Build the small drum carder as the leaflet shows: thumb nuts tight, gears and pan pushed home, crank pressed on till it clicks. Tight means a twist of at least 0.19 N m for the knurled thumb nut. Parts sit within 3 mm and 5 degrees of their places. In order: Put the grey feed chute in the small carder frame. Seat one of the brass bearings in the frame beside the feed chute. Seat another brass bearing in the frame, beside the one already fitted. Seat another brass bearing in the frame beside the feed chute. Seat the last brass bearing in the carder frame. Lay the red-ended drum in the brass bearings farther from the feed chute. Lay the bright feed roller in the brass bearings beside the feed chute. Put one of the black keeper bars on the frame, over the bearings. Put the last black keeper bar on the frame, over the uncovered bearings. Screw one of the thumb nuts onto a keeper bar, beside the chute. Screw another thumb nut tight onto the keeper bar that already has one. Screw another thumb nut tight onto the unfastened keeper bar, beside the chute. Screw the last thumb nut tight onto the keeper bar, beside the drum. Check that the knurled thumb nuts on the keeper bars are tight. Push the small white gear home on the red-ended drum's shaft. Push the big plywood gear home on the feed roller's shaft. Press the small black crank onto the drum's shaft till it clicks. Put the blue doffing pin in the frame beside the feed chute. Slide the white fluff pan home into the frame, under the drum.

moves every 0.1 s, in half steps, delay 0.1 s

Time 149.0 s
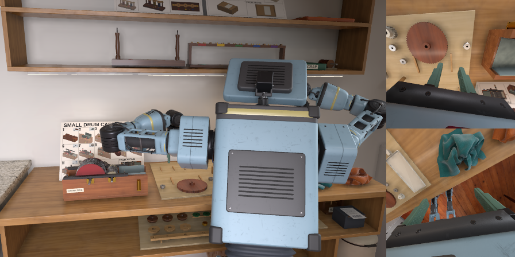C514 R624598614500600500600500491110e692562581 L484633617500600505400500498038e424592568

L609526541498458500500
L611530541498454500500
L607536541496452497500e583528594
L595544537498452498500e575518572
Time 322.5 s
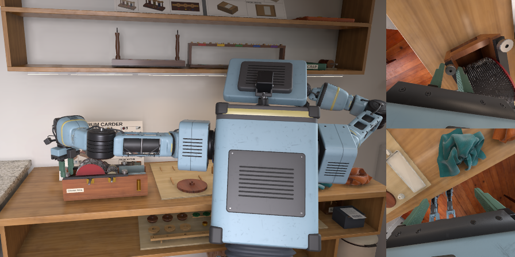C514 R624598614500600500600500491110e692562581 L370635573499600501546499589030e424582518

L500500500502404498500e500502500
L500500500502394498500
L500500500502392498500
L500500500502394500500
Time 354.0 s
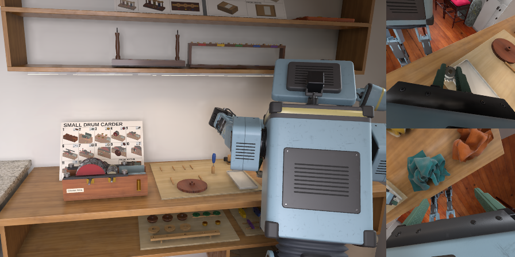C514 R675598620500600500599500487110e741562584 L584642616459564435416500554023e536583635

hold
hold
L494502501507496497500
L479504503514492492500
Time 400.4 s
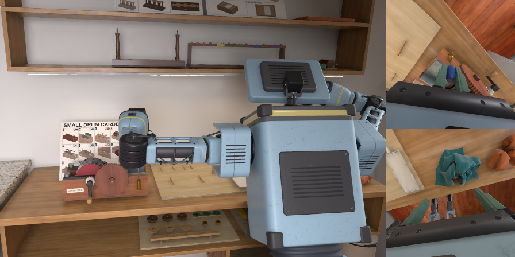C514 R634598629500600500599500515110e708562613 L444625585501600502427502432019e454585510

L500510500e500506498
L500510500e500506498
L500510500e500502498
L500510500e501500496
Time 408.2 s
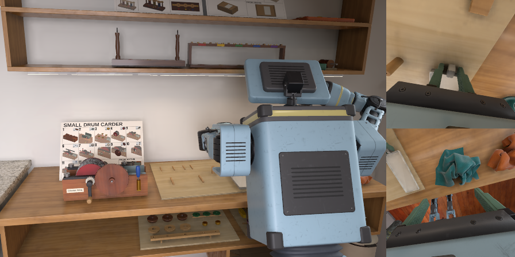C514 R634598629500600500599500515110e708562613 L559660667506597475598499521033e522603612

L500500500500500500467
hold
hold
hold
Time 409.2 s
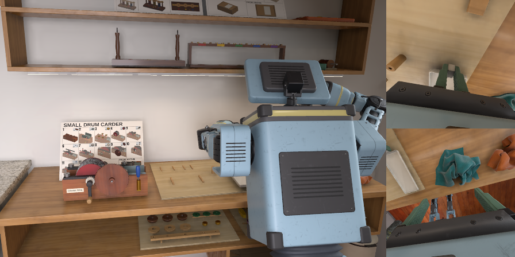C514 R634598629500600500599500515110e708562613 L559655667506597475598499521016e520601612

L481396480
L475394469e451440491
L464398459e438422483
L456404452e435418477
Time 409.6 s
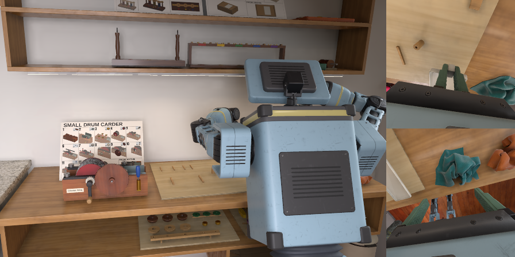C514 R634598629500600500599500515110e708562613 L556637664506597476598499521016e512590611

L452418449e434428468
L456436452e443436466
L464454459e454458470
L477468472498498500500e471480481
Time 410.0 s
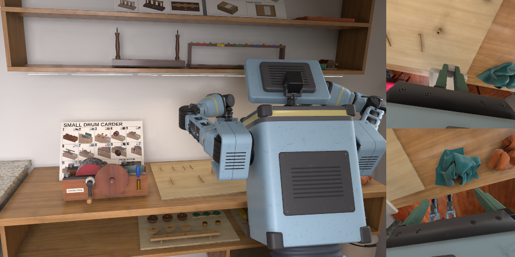C514 R634598629500600500599500515110e708562613 L546616652506597476598499521016e497574605

L488486486e487492492
hold
hold
hold
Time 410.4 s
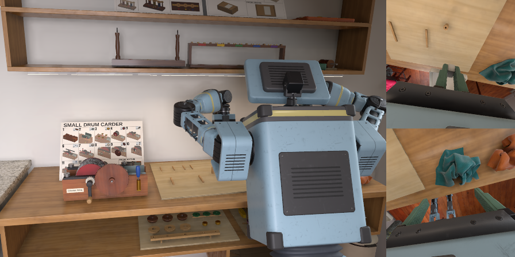C514 R634598629500600501599500515110e708562613 L543611648506597476598499522016e493571602

L498498500498500500500
B500502500
B500504501
B500507501
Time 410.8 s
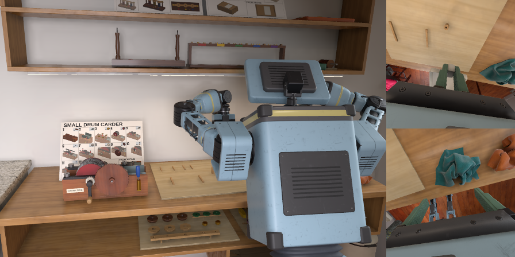C514 R634598629500600500599500515110e708562613 L543612648506597475598499522016e493571602

B500511501
B500514502
L498500500 B501516502
B501519502
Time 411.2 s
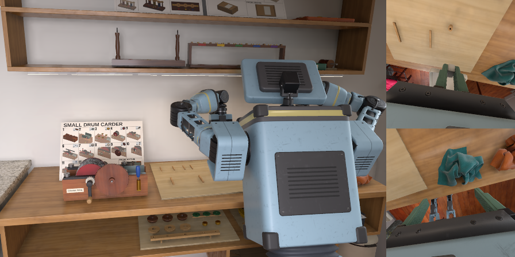C514 R629598628500600500599500516110e703562613 L538612647506597475597499522016e488571601

B500522503
B500524503
B501526503
B501529504
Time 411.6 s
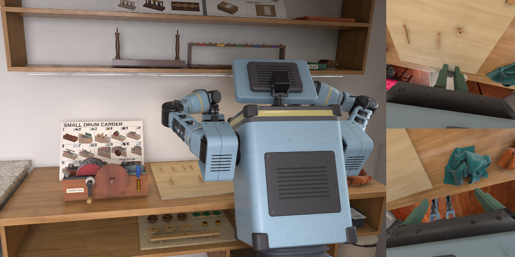C514 R619598627500600500599500516110e693562612 L527612646506597475597499523016e479571599

B500531504
B500532504
B501534504
B501536505
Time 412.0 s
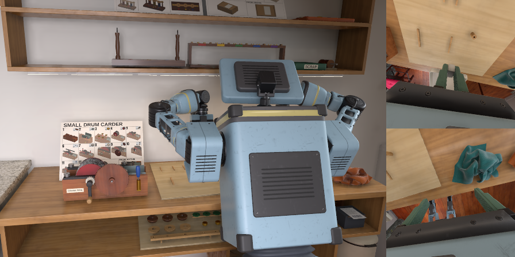C514 R605598625500600500598500518110e679562611 L513612643507597475597499524016e465571595

B501537505
B501538505
B500538505
B500539505
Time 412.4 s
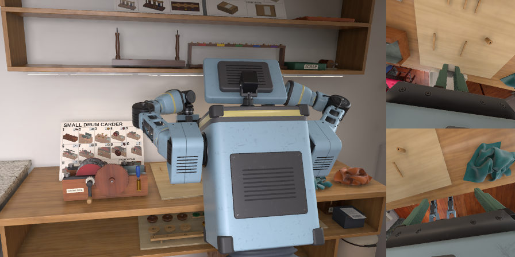C514 R587598624500600500598500519110e661562611 L495612640507597475597499526016e447571591

B501539505
B501539505
B501538505
B501538505
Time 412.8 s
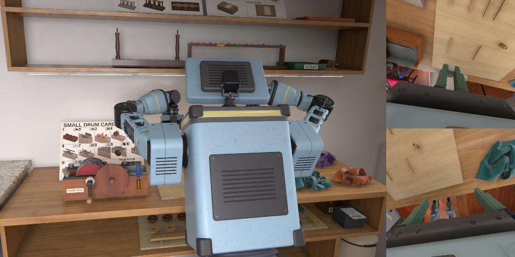C514 R568598621500600500598500521110e643562609 L476612636508597475596499527016e429571587

B501538505
B500536505
B500535504
B501534504
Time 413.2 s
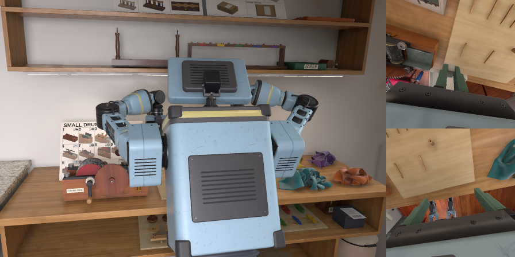C514 R551598618500600500598500522110e625562608 L458612631508597476596499529016e412571582

B501532504
B500530504
B500528504
B501526503
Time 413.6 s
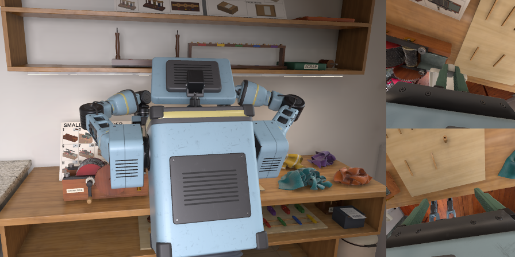C514 R535598616500600500597500523110e610562606 L442612628508597476595499530016e397571577

B501523503
B500521503
B500518503
B500515502
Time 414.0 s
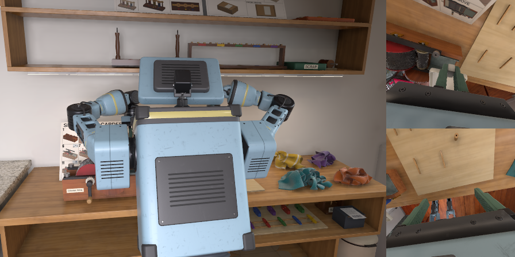C514 R524598614500600500597500524110e599562605 L431612625509597476595499531016e386571574

B500512501
B501510501
B501507501
hold
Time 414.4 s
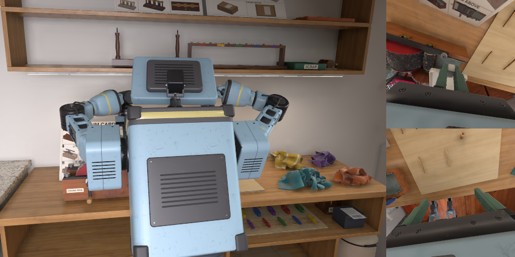C514 R519598612500600500597500525110e593562604 L426612623509597476595499531016e381571572

hold
hold
hold
hold
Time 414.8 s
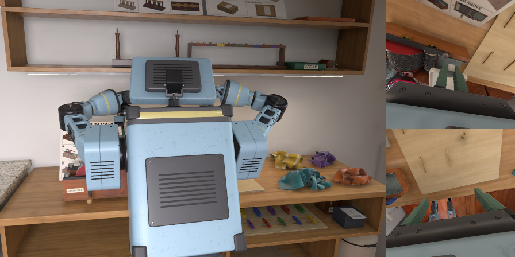C514 R518598612500600500597500525110e592562604 L425612623509597476595499531016e380571572

hold
L476500488500488500500
L449502477502474500500
L419502466502464500500
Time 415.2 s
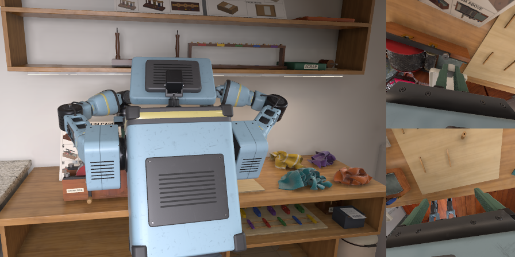C514 R518598612500600500597500525110e592562604 L422612622509597476594500535016e378571571

L399500460500460500500e427500427
L387496460500460500500
L383494461502464502500
L381494463500468502500
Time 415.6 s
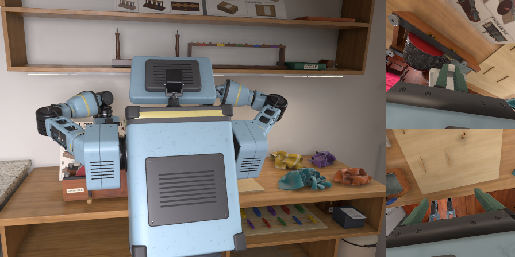C514 R517598612500600500597500525110e592562604 L402612614515597482580499560016e362572556

L380492465500470502500
L380492467500472502500e467502435
L380494467500472502500e473500443
L380494467502474502500e477504445
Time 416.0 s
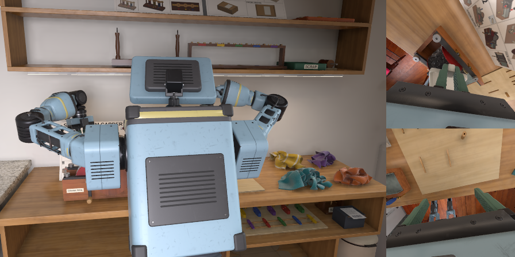C514 R517598612500600500597500525110e592562604 L375611606517598487564499577016e353574540

L380496465501474504500e482506452
L379498463499474504500e486506461
L379500463500474502500e489504468
L381506461500474502500e492504474
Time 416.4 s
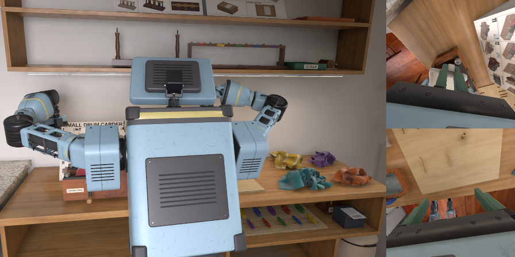C514 R517598612500600500597500525110e592562604 L349610598518598491547500588016e348576530

L381512459500474502500e495504483
L384520458499472504500
L388528454501472504500
L395542449501470504500
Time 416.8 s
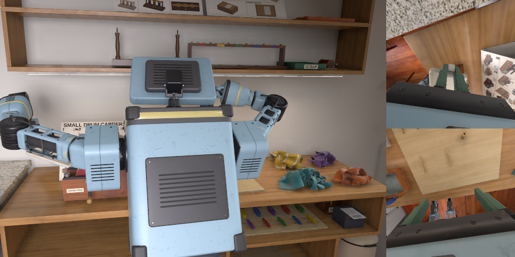C514 R517598612500600500597500525110e592562604 L323613589518598495528500596016e347577526

L406558445499468504500
L421574442499466504500
L439588441500464502500
L467598446502462502500
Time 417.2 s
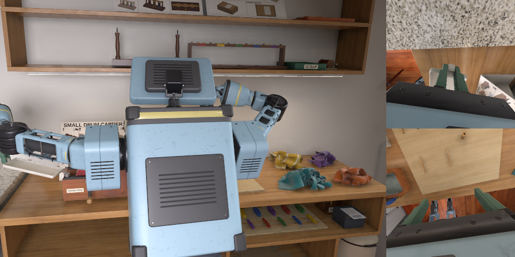C514 R517598612500600500597500525110e592562604 L302625577516599499503500600016e346581523

L491598456501460504500e490526431
L511576471499464504500
L522548490500472500500
L518526499500484500500
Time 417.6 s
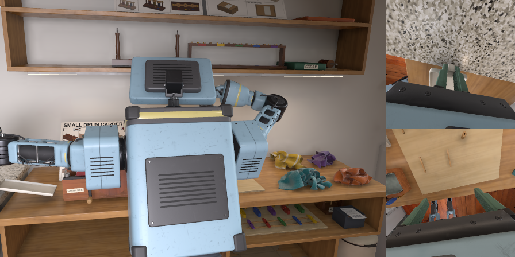C514 R517598612500600500597500525110e592562604 L298645567513599504474500597016e344587510

L508510499500494500500
L504500501500498498500
hold
hold
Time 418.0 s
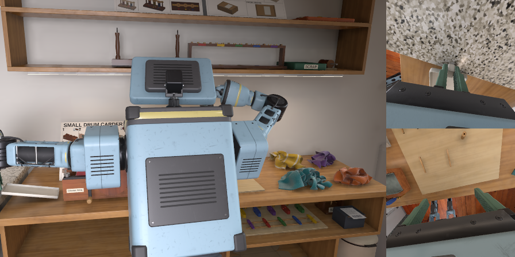C514 R517598612500600500597500525110e592562604 L301649567512599505466500594016e344588507

L500500500
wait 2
L502498500
L506498503502500498500
L510498504503500494500
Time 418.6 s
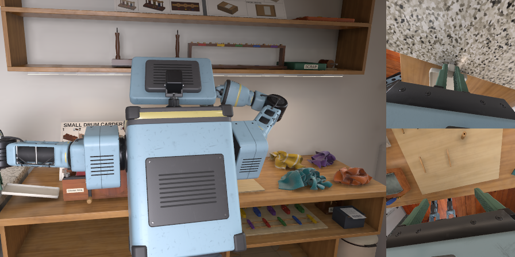C514 R517598612500600500597500525110e592562604 L301649567513599505466500594016e344588507

L511500504503500494500
L511500504503500494500
L511500504501500494500
L510500504501500494500
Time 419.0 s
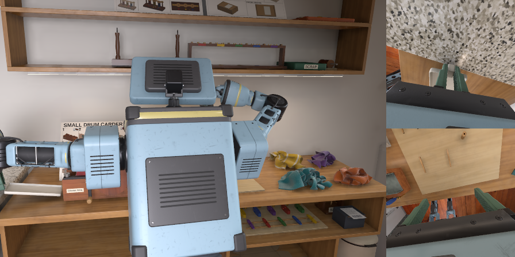C514 R517598612500600500597500525110e592562604 L303649568516598507466499594016e344588506

L511498504
L511498504
L510498502
L510500502
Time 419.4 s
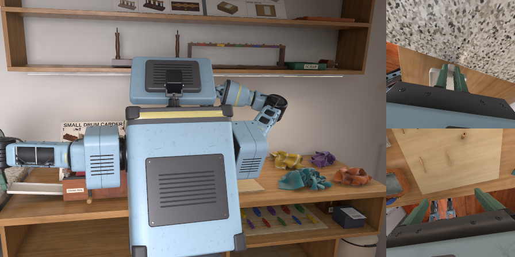C514 R517598612500600500597500525110e592562604 L306649569518598507467499594016e344588506

L510500502
L512500502
L511498498
L509498495
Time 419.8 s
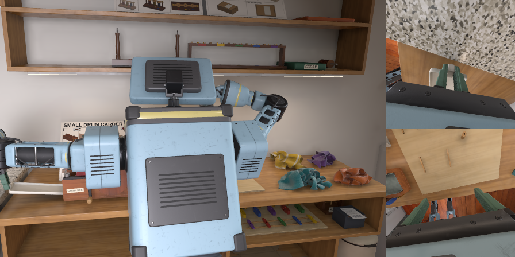C514 R517598612500600500597500525110e592562604 L308649570518598507467499594016e344589505

L509498495
L509500497502502498500
L508500503
L507500507500504498500
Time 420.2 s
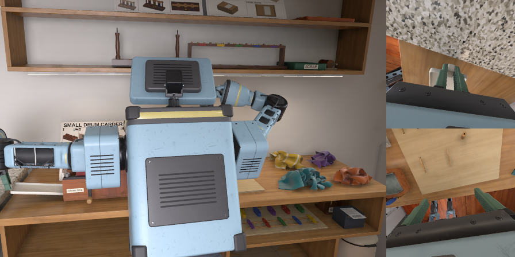C514 R517598612500600500597500525110e592562604 L310649569518598508467499594016e344589502

L507498509
L507498507500504500500
L507500507500504500500
L507500507
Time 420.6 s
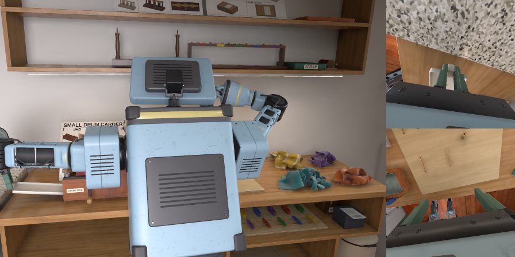C514 R517598612500600500597500525110e592562604 L311649571518598507469499595016e344589503

L505500505500502498500
hold
L500498500
hold
L502500500
L510508510501504496500
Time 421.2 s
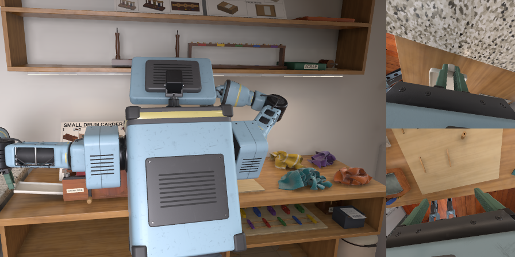C514 R517598612500600500597500525110e592562604 L312649571518598507471499596016e344589504

L517518517501508494500
L523522522501508492500
L525522521502508490500
L531520522501508492500
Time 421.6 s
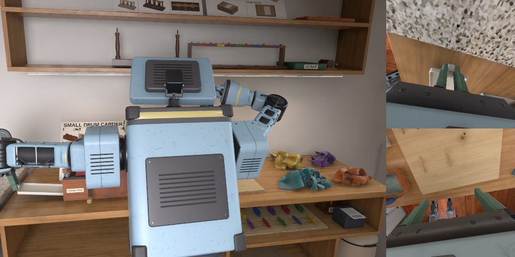C514 R517598612500600500597500525110e592562604 L315652575522597507474499597016e344589507

L541520521501506492500
L548518516501502494500
L553516511501500496500
L557510512
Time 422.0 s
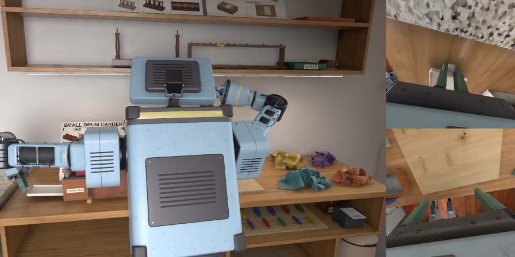C514 R517598612500600500597500525110e592562604 L323656579529596507479499598016e344591509

L563506513500500500500
L567504514e499492492
L567502514
L567500514500500500500
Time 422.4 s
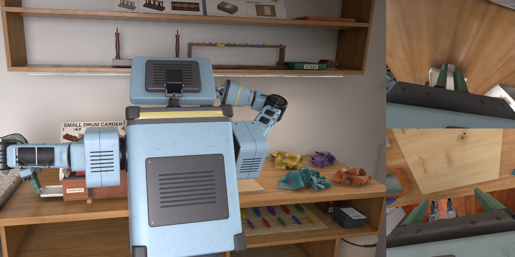C514 R517598612500600500597500525110e592562604 L337658582530595507478499598016e344590507

L565502513
L557500512
L547500510
L530500505
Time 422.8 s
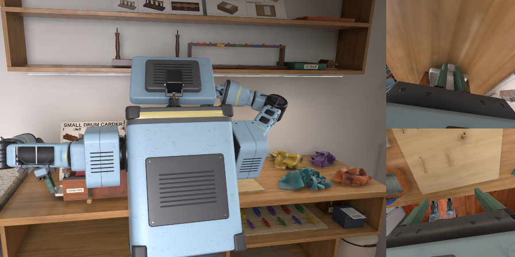C514 R517598612500600500597500525110e592562604 L351658585529595507478499598016e344590507

L514500502
hold
hold
hold
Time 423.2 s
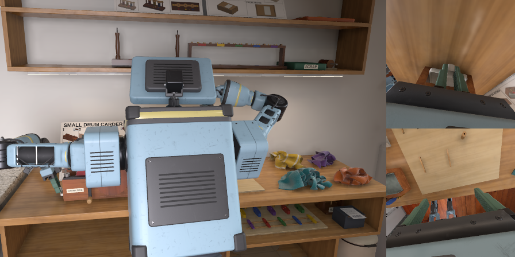C514 R517598612500600500597500525110e592562604 L355658586529595507478500598016e344590507

L502500502
L506500503500500498500
L510502502
L512502502
L512502502500500498500
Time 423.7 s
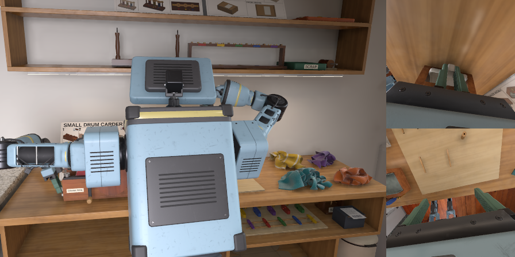C514 R517598612500600500597500525110e592562604 L356659586530595507478500598016e344590507

L512500502
L510498502
L510498504
L511500504
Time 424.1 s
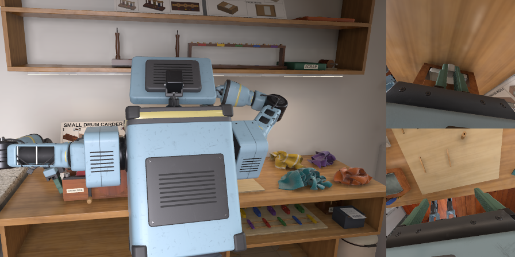C514 R517598612500600500597500525110e592562604 L358659587530595507478500598016e344591508

L512500502
L500500500
hold
hold
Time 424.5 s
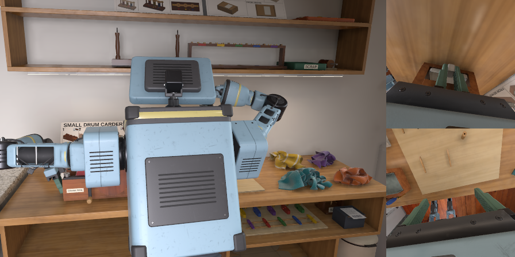C514 R517598612500600500597500525110e592562604 L359659587530595507478500598016e344591508

hold
hold
hold
L500500498500500500515
hold
